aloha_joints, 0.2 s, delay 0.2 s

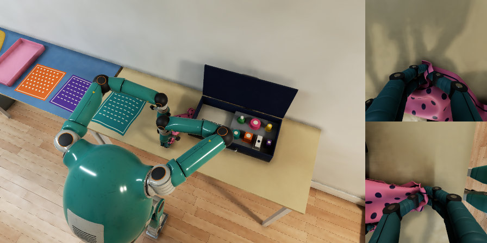R joints 108 62 -82 134 -93 80 96, 353 -113 16, -1 0 -100, -100 -1 1, 0, tips 0 -11 144, 12 2 145, -12 1 146. L joints 123 32 -93 91 -80 74 73, 466 -47 18, -1 0 -100, 98 -18 -1, 0, tips 0 9 145, 12 -5 147, -12 -3 147. Torso joints 381. Base. Camera -164 -481 1329, 45 23 -87, 38 -92 -4
[2.151, 0.562, -1.616, 1.594, -1.398, 1.293, 1.276, 0.00, 0.000, 0.009, 0.145, 0.012, -0.005, 0.147, -0.012, -0.003, 0.147, 1.888, 1.085, -1.423, 2.346, -1.620, 1.401, 1.677, 0.00, 0.000, -0.011, 0.144, 0.012, 0.002, 0.145, -0.012, 0.001, 0.146, 0.381, 0.000, 0.000, 0.000]

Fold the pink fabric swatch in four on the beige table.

[2.199, 0.681, -1.584, 1.722, -1.354, 1.337, 1.292, 0.00, 0.000, -0.019, 0.129, 0.012, 0.018, 0.134, -0.012, 0.018, 0.134, 1.985, 1.113, -1.371, 2.320, -1.477, 1.442, 1.637, 0.00, 0.000, 0.014, 0.130, 0.012, -0.017, 0.135, -0.012, -0.020, 0.134, 0.381, 0.000, 0.000, 0.000]
